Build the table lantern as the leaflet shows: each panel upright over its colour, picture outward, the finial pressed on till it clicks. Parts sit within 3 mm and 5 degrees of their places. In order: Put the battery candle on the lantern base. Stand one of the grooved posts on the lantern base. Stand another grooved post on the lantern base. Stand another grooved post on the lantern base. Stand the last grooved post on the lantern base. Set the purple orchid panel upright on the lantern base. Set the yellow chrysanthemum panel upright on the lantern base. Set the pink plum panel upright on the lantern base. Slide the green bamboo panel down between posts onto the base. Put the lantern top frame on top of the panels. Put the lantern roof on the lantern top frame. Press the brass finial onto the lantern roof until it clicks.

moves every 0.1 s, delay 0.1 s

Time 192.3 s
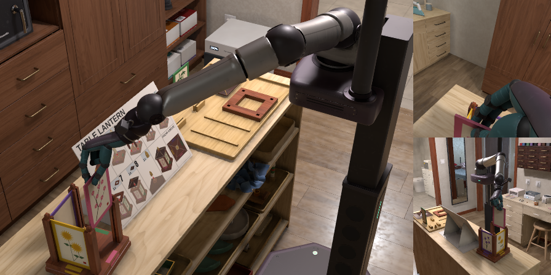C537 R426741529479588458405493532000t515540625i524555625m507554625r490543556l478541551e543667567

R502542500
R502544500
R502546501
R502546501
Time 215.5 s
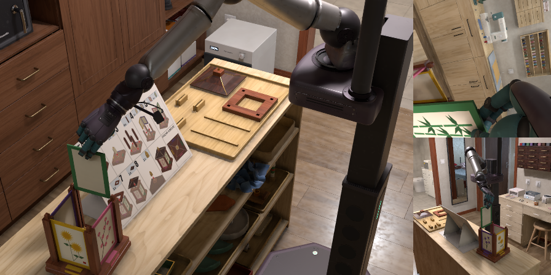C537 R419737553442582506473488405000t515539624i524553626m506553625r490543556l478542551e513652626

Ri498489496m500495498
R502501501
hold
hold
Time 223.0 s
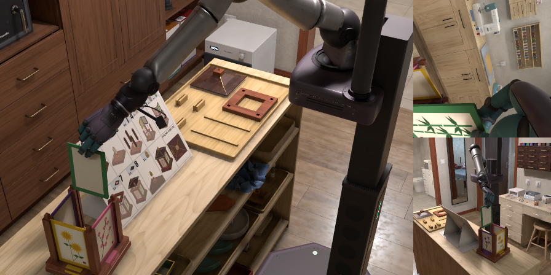C537 R419733552439578509467485407000t515538624i523552625m506553625r490543556l478542551e518645618

hold
hold
hold
hold
R501500501503499498500
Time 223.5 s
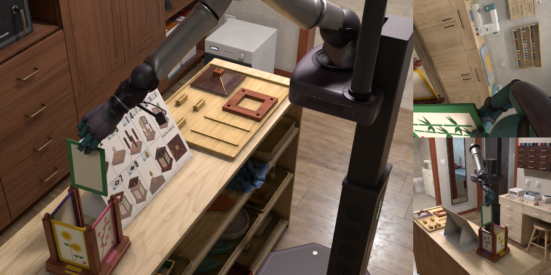C537 R419732552439579509467485407000t515538624i523552625m506553625r490543556l478542551e518645618

R501501500505499496500
R501501500505499496500
hold
hold
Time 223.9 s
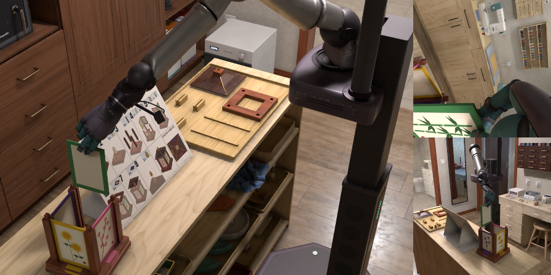C537 R419733552441580512467490406000t515538624i523552625m506553625r490543556l478542551e518646618

hold
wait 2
R502500501
R501501501
R502503501
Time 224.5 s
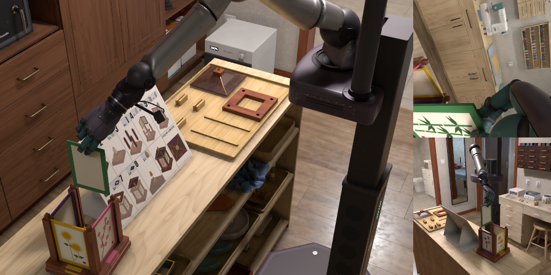C537 R419733552442580513467491406000t515538624i523552625m506553625r490543556l478542551e518646618

R501504501
R502505501
R502506500t502515494
R502506500500500500500
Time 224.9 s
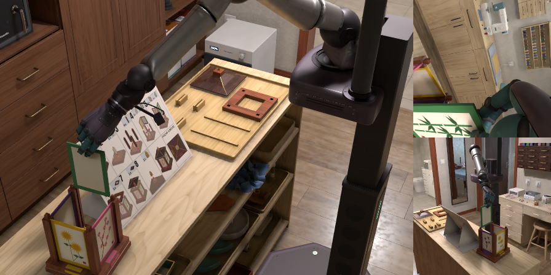C537 R419735553442580513467491406000t515538624i523552625m506553625r490543556l478542551e517647618

R502506500
R502505501
R502505501
hold
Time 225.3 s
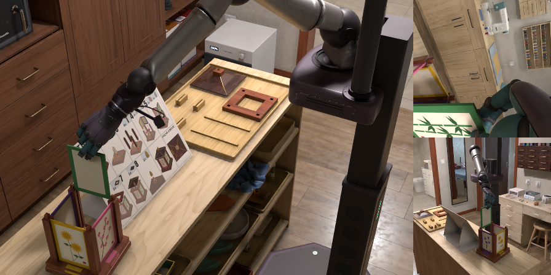C537 R419737552442580513467491406000t515538624i523552625m506553625r490543556l478542551e517648617

hold
hold
hold
R502508500
R502518500
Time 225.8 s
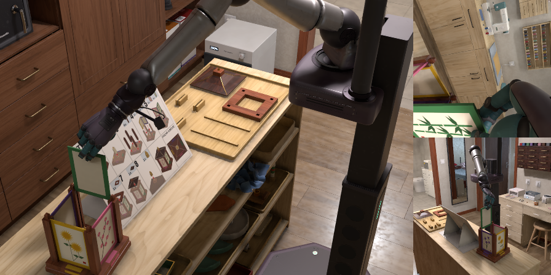C537 R419738553442580513467491406000t515538624i523552625m506553625r490543556l478542551e516649617

R502530500
R501537500
R501543501
R501545501
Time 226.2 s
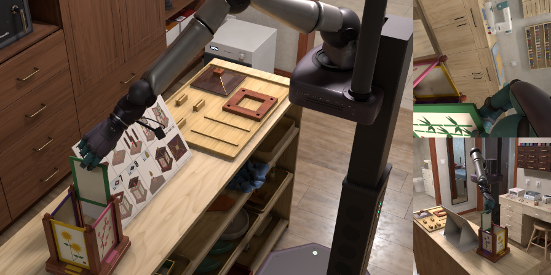C537 R419749552442581513467491406000t515538624i523552625m506553625r490543556l478542551e514656615

R502545501
R502545500
R502544500
R502542500
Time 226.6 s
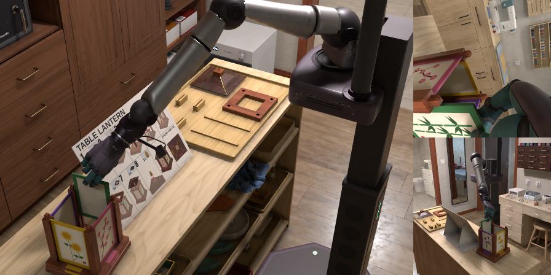C537 R419765552442581513467491406000t515538624i523552625m506553625r490543556l478542551e511666612

R502536501
R502527501
R502516501
hold
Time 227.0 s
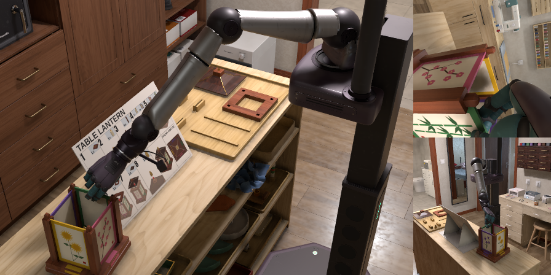C537 R419775552442581513467491406000t515538624i523552625m506553625r490543556l478542551e510674611

hold
R502500500
Rt501515494m500494497
hold
Rt500508498i499495499m500497499
